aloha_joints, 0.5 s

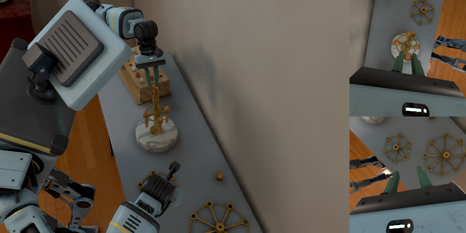R joints 110 54 -76 114 99 -75 -19, 478 -170 223, 9 42 -90, 98 -21 0, 46. L joints -38 97 78 126 113 -74 -28, 405 303 269, 17 -44 -88, -94 -35 0, 21. Torso joints 404. Base. Camera 481 -730 1220, 1 67 -74, 100 3 5
[-0.660, 1.686, 1.363, 2.194, 1.969, -1.287, -0.484, 0.19, 1.928, 0.947, -1.325, 1.998, 1.721, -1.315, -0.324, 0.42, 0.404, 0.000, 0.000, 0.000]

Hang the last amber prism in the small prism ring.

[-0.675, 1.682, 1.343, 2.200, 1.947, -1.259, -0.490, 0.00, 1.928, 0.947, -1.324, 1.998, 1.721, -1.314, -0.324, 0.42, 0.404, 0.000, 0.000, 0.000]
